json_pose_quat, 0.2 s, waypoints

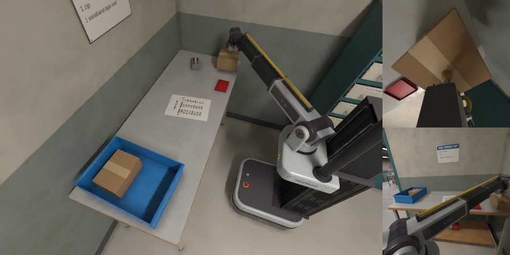R 635 -672 116, 9 -11 -99, -36 -93 7, 0. Camera 446 760 943, 21 -58 -79, -94 -34 0
{"arm": {"position": [0.635, -0.672, 0.116], "rotation": [0.044, 0.981, -0.179, 0.054], "gripper": 0.000}}

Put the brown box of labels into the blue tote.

{"arm": {"position": [0.635, -0.669, 0.161], "rotation": [0.049, 0.981, -0.179, 0.062]}}
